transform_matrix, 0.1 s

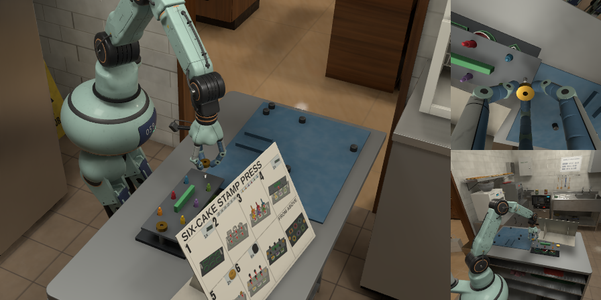R 406 -323 119, -3 0 -100, 31 95 0, 24, tips 0 -21 146, 17 10 146, -17 9 146. Base. Camera 859 -1611 1211, -23 76 -61, 95 30 2
matrix: -0.951 0.308 -0.026 0.406 0.308 0.951 0.004 -0.323 0.026 -0.004 -1.000 0.119; gripper: 0.024; thumb: 0.000 -0.021 0.146; index: 0.017 0.010 0.146; middle: -0.017 0.009 0.146
base: 0.000 0.000 0.000

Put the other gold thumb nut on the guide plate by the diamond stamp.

matrix: -0.951 0.309 -0.025 0.406 0.309 0.951 0.003 -0.323 0.025 -0.005 -1.000 0.118; gripper: 0.009; thumb: 0.000 -0.014 0.143; index: 0.007 0.006 0.141; middle: -0.007 0.004 0.141
